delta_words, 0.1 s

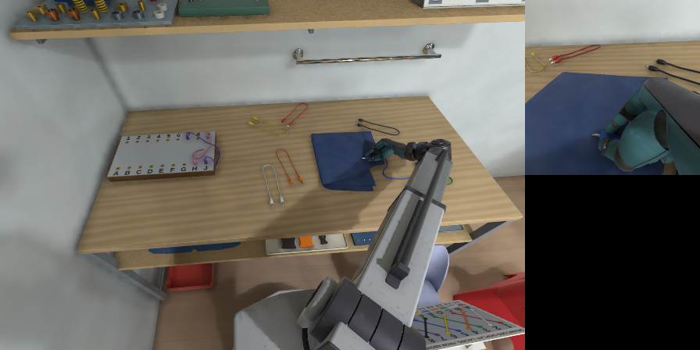R 426 748 650, -71 70 -8, -9 3 100, 0, tips 15 39 122, 16 61 122, 7 33 73, -8 28 67, -17 31 59. Base. Head -5 53. Camera 1606, 0 80 60, 100 0 0

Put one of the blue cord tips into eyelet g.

R up 8 open 1t501508497i501494499m500500500r500500499l501500501 B500500500
